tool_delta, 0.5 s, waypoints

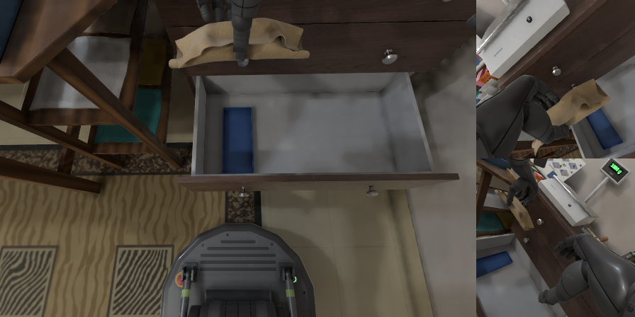R 258 166 145, -15 96 23, -52 -28 81, 81, tips 15 -2 125, 21 95 125, 4 95 126, -13 95 122, -28 95 107. L 0 216 237, 0 100 0, 1 0 -100, 39, tips 15 -13 124, 21 -66 127, 3 -69 126, -13 -66 121, -27 -60 109. Base. Head 0 49. Camera 1049, -1 96 28, 100 1 0

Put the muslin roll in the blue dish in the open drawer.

R500500501500500500500t500500500i500500500m500500500r500500500l500502500 L500500502499500500485t501485498i500511497m500507498r500500500l500500500 B500500500 E500500
